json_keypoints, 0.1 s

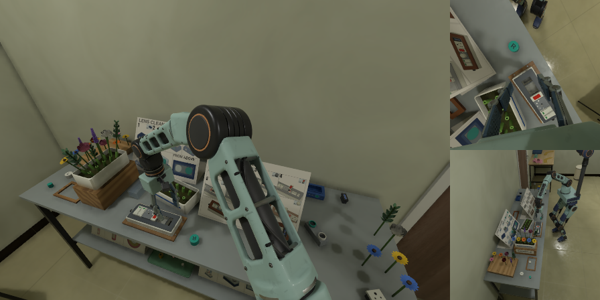R 529 272 916, -6 -8 -99, -71 71 -1, 65. Base. Camera 7 123 1536, 81 -11 -57, -14 -99 0
{"arm": {"points": [536.9, 282.2, 1035.7, 559.2, 242.3, 916.9, 499.2, 302.5, 915.8]}, "base": [0.0, 0.0, 0.000]}

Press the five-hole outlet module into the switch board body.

{"arm": {"points": [510.6, 236.6, 1052.1, 524.8, 194.1, 932.9, 475.9, 263.6, 932.7]}}
